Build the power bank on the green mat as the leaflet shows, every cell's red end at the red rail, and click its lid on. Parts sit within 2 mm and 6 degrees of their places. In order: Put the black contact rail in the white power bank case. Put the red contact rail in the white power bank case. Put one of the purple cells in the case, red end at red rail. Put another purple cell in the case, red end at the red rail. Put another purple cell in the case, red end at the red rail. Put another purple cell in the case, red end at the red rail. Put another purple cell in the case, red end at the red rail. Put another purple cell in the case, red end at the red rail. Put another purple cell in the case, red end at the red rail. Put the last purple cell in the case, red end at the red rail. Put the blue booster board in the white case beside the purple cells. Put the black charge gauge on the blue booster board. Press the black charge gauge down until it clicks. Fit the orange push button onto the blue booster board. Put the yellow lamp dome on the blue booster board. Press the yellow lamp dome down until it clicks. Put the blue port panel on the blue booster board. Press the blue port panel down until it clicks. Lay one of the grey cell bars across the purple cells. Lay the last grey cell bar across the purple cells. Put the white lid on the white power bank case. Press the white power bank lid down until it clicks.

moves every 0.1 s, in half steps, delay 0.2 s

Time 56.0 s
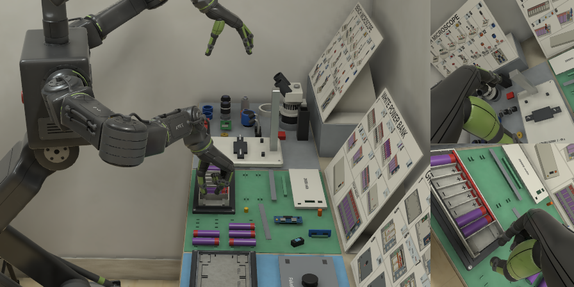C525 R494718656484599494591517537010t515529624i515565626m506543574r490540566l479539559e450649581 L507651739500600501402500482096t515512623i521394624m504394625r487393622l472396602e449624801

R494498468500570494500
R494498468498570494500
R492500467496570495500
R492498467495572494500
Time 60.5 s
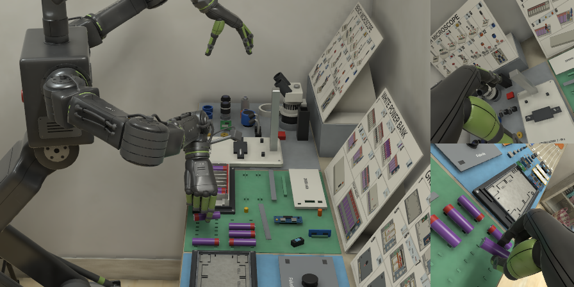C525 R492720632498600502526503403005t515532624i516560625m507544564r490541557l479541551e460651588 L507651739500600501402500482096t515512623i521394624m504394625r487393622l472396602e449623801

R503490543504432505500e488490489
R503492543504432505500
R504496541502430506500
R504496541501430507500
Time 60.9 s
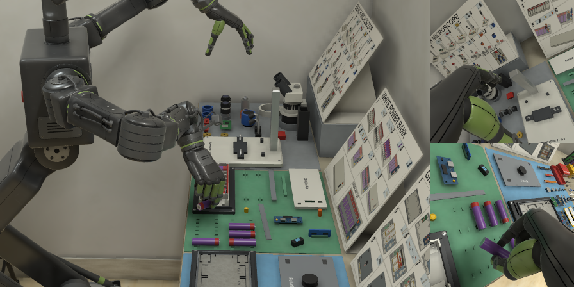C525 R493716642493600503570507429005t515532624i516560625m507545563r490542556l478542551e458648587 L507651739500600501402500482096t515512623i521394624m504394625r487393622l472396602e449623801

R503496540500430506500
R503498540500432506500
R501498541500432506500e497492500
R501498541497430505500
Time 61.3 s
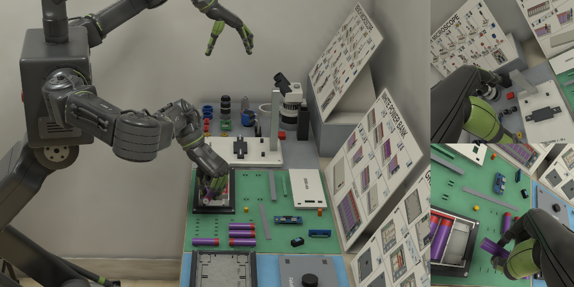C525 R494716650487599498596512474005t515532624i516560625m507545562r490542556l478542551e456648585 L507651739500600501402500482096t515512623i521394624m504394625r487393622l472396602e449623801

R501496541497430505500
R501496541497432505500
R501496541495432504500
R500498543494430502500e521486519
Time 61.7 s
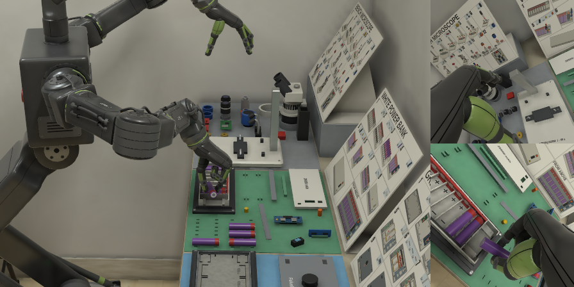C525 R494716659486598488595516525005t515532624i516560625m507545562r490542556l478542551e457646586 L507651739500600501402500482096t515512623i521394624m504394625r487393622l472396602e449623801

R501498544494430502500e527482525
R501498544496432501500
R501500547494432500500
R499502548494432500500
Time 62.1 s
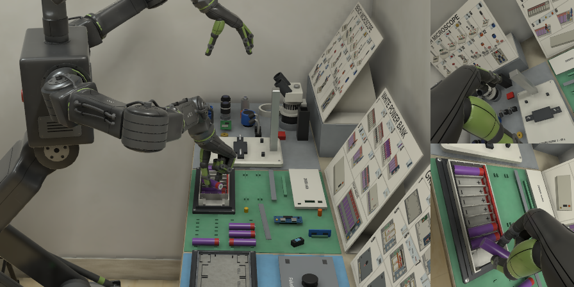C525 R495716668492597478570521569005t515532624i516560625m507545562r490542556l478542551e461644590 L507651739500600501402500482096t515512623i521394624m504394625r487393622l472396602e449623801

R499504548494436500500
R500508545494442500500
R499516535496456498500e529500536
R498520523497470497500
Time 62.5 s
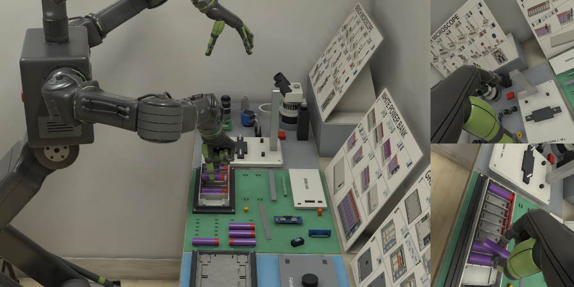C525 R496717678504596473528524593005t515532624i516560625m507545562r490542556l478542551e469643598 L507651739500600501402500482096t515512623i521394624m504394625r487393622l472396602e449623801

R498514510499484498500
hold
hold
hold
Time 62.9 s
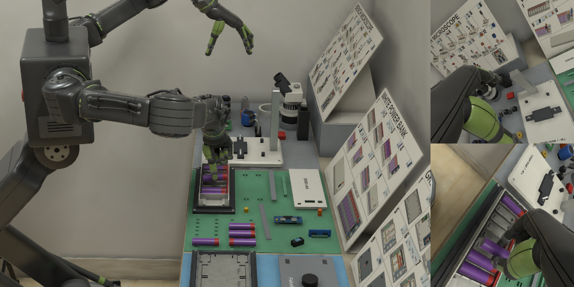C525 R496721683512596473505527596005t515532624i516560625m507545562r490542556l478542551e473643604 L507651740500600501402500482096t515512623i521394624m504394625r487393622l472396602e449623801

R496504498t502512497r500501499
R495510497499502498500
R493510498
R493506501500500500500
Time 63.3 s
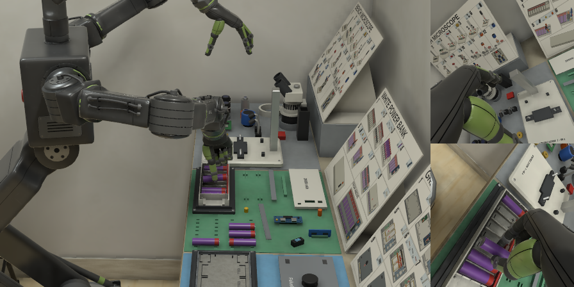C525 R496721683512596473505527596005t515532624i516560625m507545562r490542556l478542551e473644604 L507651740500600501402500482096t515512623i521394624m504394625r487393622l472396602e449623801

R496504501501500507500
R500504500500500516500
R502504499500500518500
R500502500500500513500
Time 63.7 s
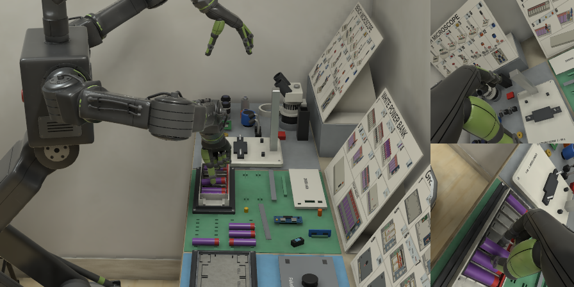C525 R495723682510596473505527596005t516532624i516560625m507545562r490543556l478542551e473645604 L507651740500600500402500482096t515512623i521394624m504394625r487393622l472396602e449623801

R500500500500500506500
hold
hold
hold
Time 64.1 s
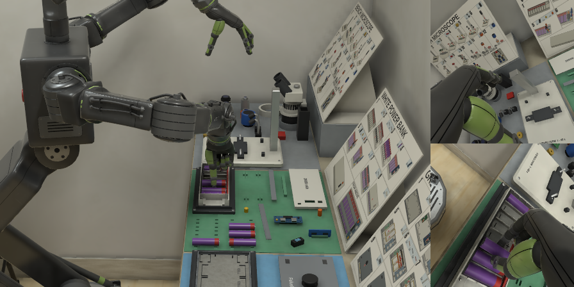C525 R496724682501596473502527596005t516532624i516560625m507545562r490543556l478542551e474646605 L507651740500600501402500482096t515512623i521394624m504394625r487393622l472396602e449623801

hold
hold
Rt501506498i501494498
Rt499500500i500499500
R497496500t500498500i500502500
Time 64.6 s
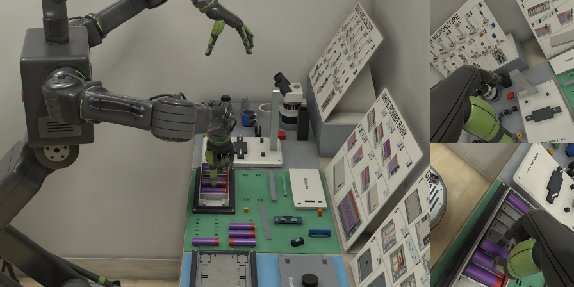C525 R496724682501596473502527596005t516532624i516560625m507545562r490543556l478542551e474646605 L507651740500600501402500482096t515512623i521394624m504394625r487393622l472396602e449623801

R497492500500502500500t500496500i499504500
R501478492500508500500i500503500
R503466482503518500500t500498500i500503500m500500502r500499502l500499501
R510468465504538499500m500499505r500499504l500498503
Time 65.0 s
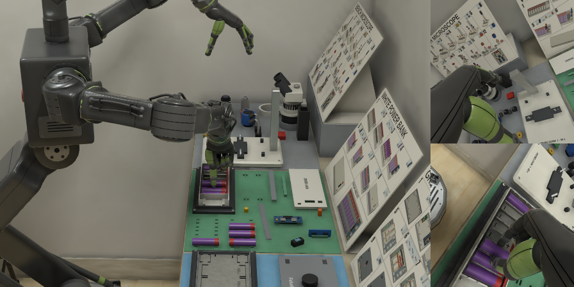C525 R496724682500596473503527596009t515530625i515563626m507545562r490543556l478542551e474646605 L507651740500600500402500482096t515512623i521394624m504394625r487393622l472396602e449623801

R514478449504554499500m500499508r500498507l501498506e462486456
R514486443504564499500m500500505l500499504
R514490446506568498500m500500502r500500502l500500502
R514496449505568496500m499500502r500500502l500500502
